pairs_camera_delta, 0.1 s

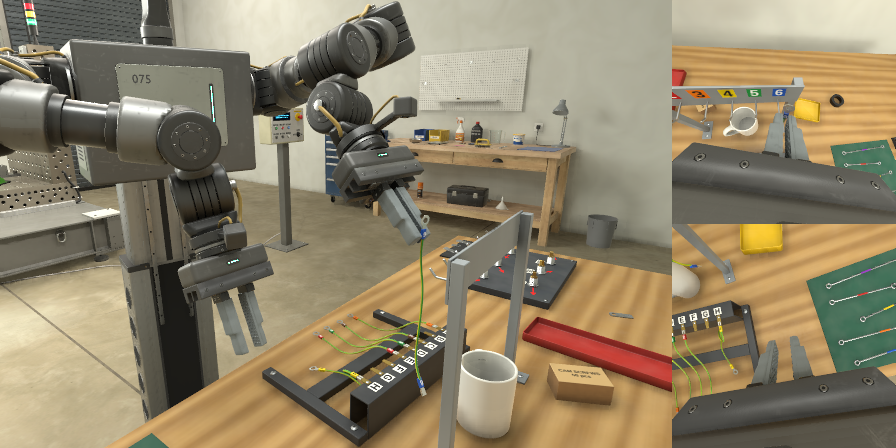R -116 156 565, 32 95 -5, -70 20 -69, 18. L 99 11 530, 45 82 -36, -80 19 -56, 5. Camera 457, 0 -96 -27

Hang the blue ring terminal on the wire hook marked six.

R: position x=+0 y=+0 z=+0 rotation rx=-0.1 ry=+0.0 rz=+0.0 | L: position x=-1 y=+21 z=+5 rotation rx=+1.2 ry=-1.5 rz=+2.1 grip=-5
